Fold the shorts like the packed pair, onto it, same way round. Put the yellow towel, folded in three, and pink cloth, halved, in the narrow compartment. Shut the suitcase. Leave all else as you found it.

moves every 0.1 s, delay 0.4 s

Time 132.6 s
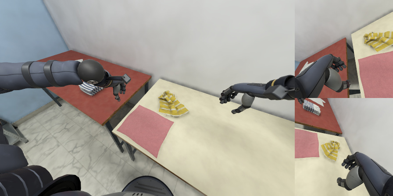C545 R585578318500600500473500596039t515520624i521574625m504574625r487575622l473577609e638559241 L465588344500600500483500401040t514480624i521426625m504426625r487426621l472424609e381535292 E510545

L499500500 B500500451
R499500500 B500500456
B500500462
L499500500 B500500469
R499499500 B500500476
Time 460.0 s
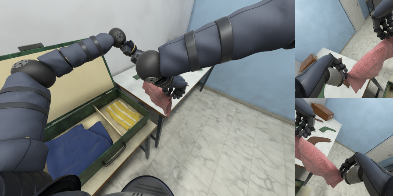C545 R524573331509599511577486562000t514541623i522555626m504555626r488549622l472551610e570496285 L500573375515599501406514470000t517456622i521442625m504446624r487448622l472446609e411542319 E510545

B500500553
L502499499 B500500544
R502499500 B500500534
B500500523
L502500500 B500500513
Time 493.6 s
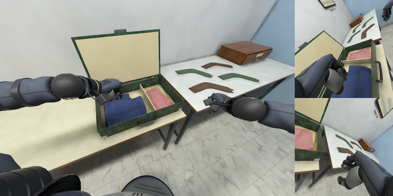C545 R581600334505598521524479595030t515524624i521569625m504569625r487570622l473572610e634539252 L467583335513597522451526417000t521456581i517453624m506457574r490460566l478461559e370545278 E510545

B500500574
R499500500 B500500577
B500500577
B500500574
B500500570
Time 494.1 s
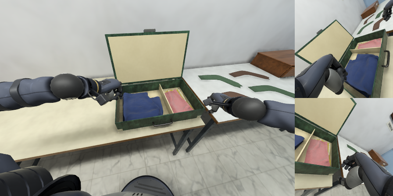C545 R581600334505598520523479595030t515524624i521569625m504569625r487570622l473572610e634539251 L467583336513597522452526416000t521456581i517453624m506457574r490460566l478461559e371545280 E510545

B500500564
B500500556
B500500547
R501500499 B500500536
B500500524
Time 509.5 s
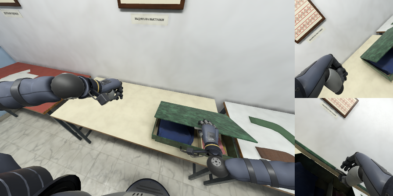C545 R578635324516572568517430570019t515530625i521564625m504564625r488564622l473566609e632575254 L467583336513597522452526416000t521456581i517453624m506457574r490460566l478461559e372544280 E510545

R498520492502500499500e493519496
R498520492502500500500
R498520493
R498519494501500499500
R498517494t500501499
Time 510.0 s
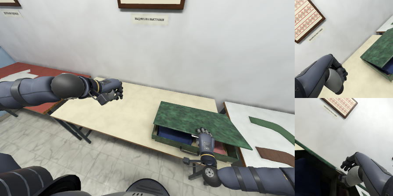C545 R576646319516569571516428567019t515530625i521564625m504564625r488564622l473566609e628585254 L467583336513597522452526416000t521456581i517453624m506457574r490460566l478461559e372544280 E510545

R498516494501500500500
R499515494502500500500
R499513496
R499508498
hold
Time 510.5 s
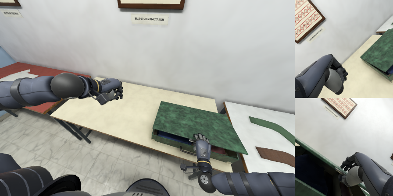C545 R575657316517566573515425565018t515531624i521564625m504564625r488564622l473566609e624593254 L467582336513597522452526416000t521456581i517453624m506457574r490460566l478461559e372544280 E510545

Rt501502500
hold
R500500499
R499503498
R499506498
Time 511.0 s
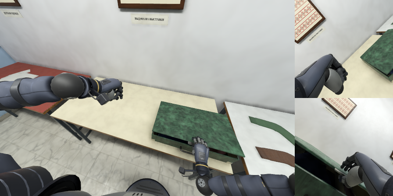C545 R575663314517565574515424563020t515530624i521564625m504564625r488564622l473566609e621597254 L467583336513597522452526416000t521456581i517453624m506457574r490460566l478461559e372544280 E510545

R499508498501500500500
R499509497t500502500
R499510497501500500500
R499510497
R499509497501501499500
R499509497
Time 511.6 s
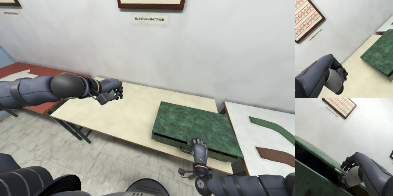C545 R575666313517564575515423562019t515530624i521564625m504564625r488564622l473566609e620598254 L467583336513597522452526416000t521456581i517453624m506457574r490460566l478461559e372544280 E510545

R499509497501500500500
R499508497e496506495
R499507497e497506493
R500507498e498506493
R500506498
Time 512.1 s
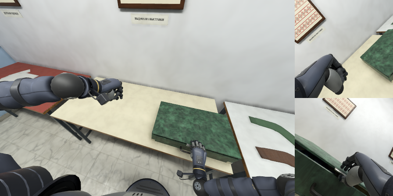C545 R574671312518563576515422561019t515530625i521564625m504564625r488564622l473566609e617603253 L467583336513597522452526416000t521456581i517453624m506457574r490460566l478461559e372544280 E510545

R499505498501500500500t499501499
R499505499t499499500
R500505500
R500504500t500499500
Ri500498499m501497499
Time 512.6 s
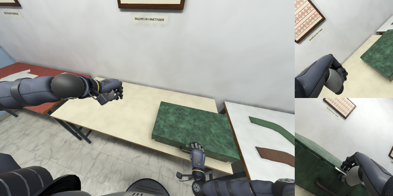C545 R574675311518562576515422560018t515531624i521564625m504564626r488564622l473566609e615606251 L467583336513597522452526416000t521456581i517453624m506457574r490460566l478461559e372544280 E510545

Rm501496499
Ri499497499m501495499
Rt500497500i499499500m500497499r500502500l500502500
hold
R500502500t500496500i500502500m500499499r500504500l500504500
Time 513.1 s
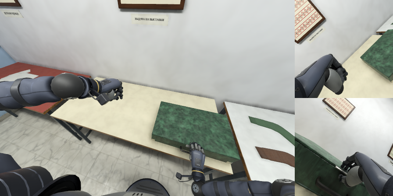C545 R574676311518561577515421559021t515530624i521566625m504567626r488564622l473566609e614607251 L467583336513597522452526416000t521456581i517453624m506457574r490460566l478461559e372544280 E510545

R500501500m500499499
R500500499t500496500i500504499m500501499r500504500l500504500
Ri500504499m500502499r500503500l500503500
R499499498t501496500i500504500m500504500r500504500l500504500
R499498497r500502500
R499498495t500497501i500502501m500504501r500502500l500503500
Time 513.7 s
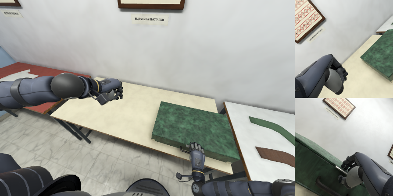C545 R574676311518561577515421559026t514526624i521567625m504568625r488568622l473570609e614607251 L467583336513597522452526416000t521456581i517453624m506457574r490460566l478461559e372544280 E510545

R499499493t500498500
R499499491t500498500i500502500m500503500r500502500
R499498490
R499498490t500498500i500502500m500502500r500503500l499502500
R499499492r500502500
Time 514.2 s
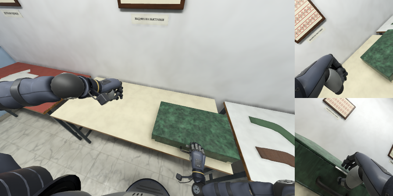C545 R574675309518562577515421560036t515521624i521572625m504572625r488572622l473575609e615607250 L467583336513597522452526416000t521456581i517453624m506457574r490460566l478461559e372544280 E510545

R499500494
R499500496
hold
hold
hold
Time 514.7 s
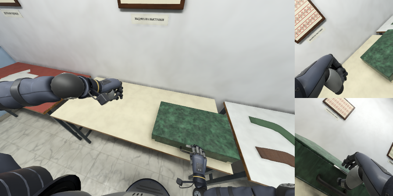C545 R573675304518562577515421560041t515519624i521575625m504575625r488576622l472577609e616607248 L467583336513597522452526416000t521456581i517453624m506457574r490460566l478461559e372544280 E510545

R502495499499500500500t500497500i500503500m500502500r500502500l500502500
R503489498497501500500t500496500i500504500m500504500r500504500l500504500
R503485498496501501500t500496500i500504500m500504500l500504500
R504483498497501501500t500497500i500503500m500503500r500503500l500503500
R505481497497501501500t500496500i500504500m500503500r500504500l500503500
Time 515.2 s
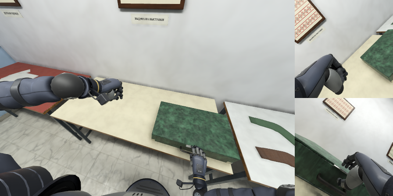C545 R573675303518562577515421560042t515519624i521575626m504575625r488576622l472578609e616607247 L467583336513597522452526416000t521456581i517453624m506457574r490460566l478461559e372544280 E510545

R506480497497501501500m500503500l500503500
R506480498497501501500t500496500i500504500m500504500r500504500l500504500
R507481498497501501500t500497500
R510481498496501501500t500496500i500504500m500504500r500504500l500503500
R513480498494501501500t500496500l500503500
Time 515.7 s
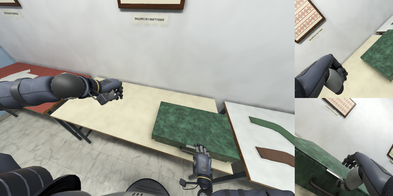C545 R575666301518567572517426565053t515513624i521581626m504581625r488582622l472584609e622601245 L467583336513597522452526416000t521456581i517453624m506457574r490460566l478461559e372544280 E510545

R517479499493500502500t500496500i500503500m500504500r500504500
R520478499494500502500t500496500i500503500m500504500r500503500l500502499
R523477499494500502500i500503500r500503500l500503499
R525477500494500502500t501496500i500504500m500504500r500504500l500505498
R527477500494500502500
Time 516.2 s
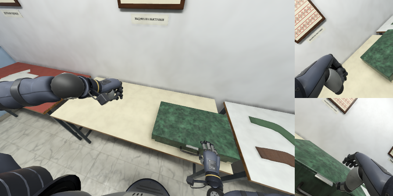C545 R580655300518574565520432571064t515507624i521586626m504586625r487587622l472589609e629590240 L467583336513597522452526416000t521456581i517453624m506457574r490460566l478461559e372544280 E510545

R528477500493501502500t500496500i500504500m500504500r500504500l500505498
R529477500493501502500t500497500
R529478501494500502500t500496500i500504500m500504500r500503500l499506498
R528479501494500502500
R527480501494500502500t500497500i500503500m500503500r500504500l499504498
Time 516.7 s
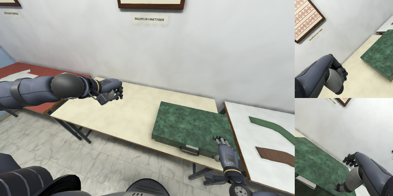C545 R592644300516581557522441578074t515503624i521591626m504591625r487592622l473591609e638570228 L467583336513597522452526416000t521456581i517453624m506457574r490460566l478461559e372544280 E510545

R524482501494500502500t500498500i500502500
R521484501493501502500t500497500i500503500m500503500r500504500l500503499
R518486501493501502500
R514489501494500501500e495493486
R508494500497500501500
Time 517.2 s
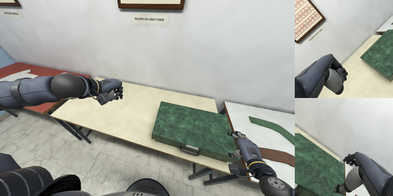C545 R608633300513588546524452585084t515498624i521596626m504596625r487596622l472597606e638552210 L467583336513597522452526416000t521456581i517453624m506457574r490460566l478461559e372544280 E510545

R503498500
hold
R500500500
Li500498501
Lt500498505i499492502m500500504r500500501
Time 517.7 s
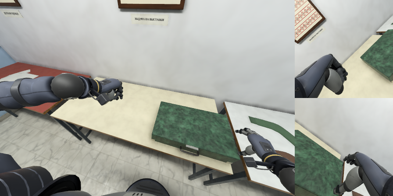C545 R616626300510593536526463589090t515495624i521599626m504599625r487600622l473598605e635546201 L467583336513597522452526416000t521456581i517453624m506457574r490460566l478461559e372544280 E510545

Lt498508529i499472505m499496521r500502513l500502506
Lt495533543i500454502m498473543r499490539l500499527
Lt495552535i501456499m498448544r498453553l496475546
Lt496547514i504470496m499449527r498436539l492441538
Lt499525500i502484496m500467507r499445514l493441516
Lt499511498i503491498m500484500r500478500l499460496
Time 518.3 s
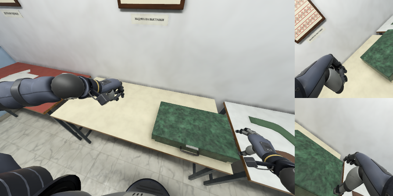C545 R616626300510593536526462589090t515495624i521599626m504599625r487600622l473598605e635546201 L467583336513597522452526416000t520458599i516435628m505456589r490462575l478463563e372545280 E510545

Lm500490500r500491499l502487495
Lm500494500l501494497
Ll500496498
hold
hold
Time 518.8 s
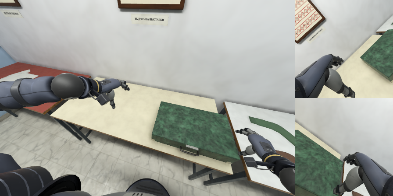C545 R616626300510593536526462589090t515495624i521599626m504599625r487600622l473598605e635546201 L467583336513597522452526416096t515511623i520394624m504398625r488397622l471400605e372544280 E510545

hold
hold
hold
hold
hold
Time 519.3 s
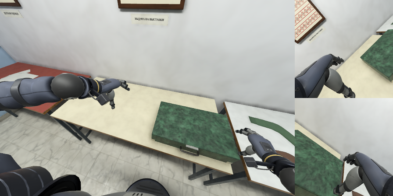C545 R616626300510593536526462589090t515495624i521599626m504599625r487600622l473598605e635546201 L467583336513597522452526416096t515512623i521396625m504394625r488393622l472396602e372544280 E510545

hold
hold
hold
hold
hold
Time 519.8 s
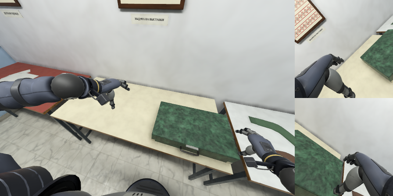C545 R616626300510593536526462589090t515495624i521599626m504599625r487600622l473598605e635546201 L467583336513597522452526416096t515512623i521396625m504394625r488393622l472395602e372545280 E510545

done
